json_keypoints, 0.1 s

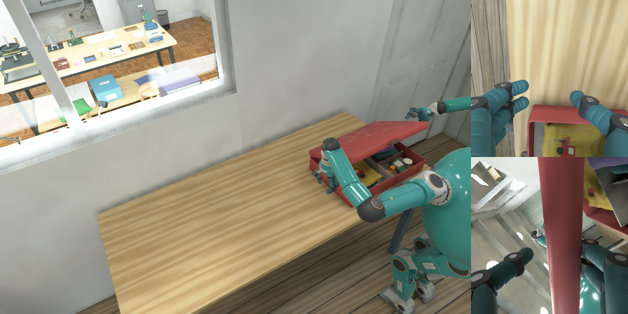R 442 -155 243, 5 100 0, -53 3 -85, 39, tips 0 -28 145, 12 27 147, -12 28 147. L 376 483 212, 0 1 -100, 100 -4 0, 50, tips 0 34 146, 12 -33 147, -12 -33 147. Base. Camera -330 1267 1334, 67 -33 -67, -51 -85 -9
{"right": {"points": [436.0, -274.5, 242.9, 457.6, -155.4, 268.1, 426.0, -153.8, 218.1], "thumb": [0.0, -28.5, 145.2], "index": [11.5, 27.4, 146.6], "middle": [-11.5, 28.0, 146.7]}, "left": {"points": [375.9, 481.7, 332.1, 411.3, 481.1, 212.2, 341.2, 484.1, 212.0], "thumb": [0.0, 34.2, 145.7], "index": [11.5, -33.1, 146.6], "middle": [-11.5, -33.2, 146.7]}, "base": [0.0, 0.0, 0.000]}

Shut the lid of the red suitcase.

{"right": {"points": [426.9, -275.5, 229.1, 446.4, -156.3, 254.6, 418.9, -155.0, 203.6], "thumb": [0.0, -28.6, 145.0], "index": [11.5, 26.8, 146.0], "middle": [-11.5, 26.0, 146.7]}, "left": {"points": [376.2, 481.5, 332.2, 411.7, 480.9, 212.2, 341.3, 483.9, 212.1], "thumb": [0.0, 33.8, 145.7], "index": [11.5, -32.8, 146.7], "middle": [-11.5, -33.3, 146.7]}}
